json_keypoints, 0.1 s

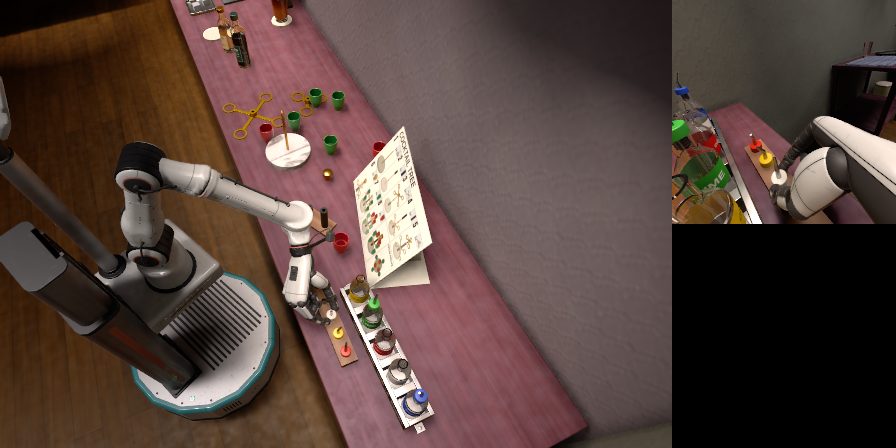R 263 -528 47, 11 -64 -76, -99 -17 0, 10, tips 21 43 176, 22 87 177, 9 62 99, -14 57 89, -30 57 79. Base. Camera -49 -840 1235, 40 35 -85, 65 -76 -1
{"arm": {"points": [249.3, -451.1, 138.2, 277.9, -525.0, 46.7, 248.1, -530.2, 46.6], "thumb": [21.5, 43.0, 176.1], "index": [22.1, 87.3, 177.5], "middle": [9.4, 61.7, 99.1], "ring": [-13.8, 57.1, 88.6], "little": [-29.7, 56.7, 79.5]}, "base": [0.0, 0.0, 0.000]}

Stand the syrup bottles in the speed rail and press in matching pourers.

{"arm": {"points": [248.9, -450.9, 155.1, 272.5, -525.7, 63.7, 252.8, -529.1, 63.6], "thumb": [22.6, 57.6, 172.2], "index": [24.2, 73.8, 173.5], "middle": [9.4, 61.7, 95.0], "ring": [-13.8, 57.6, 84.6], "little": [-29.2, 57.7, 76.5]}, "base": [-0.1, -0.2, 0.000]}
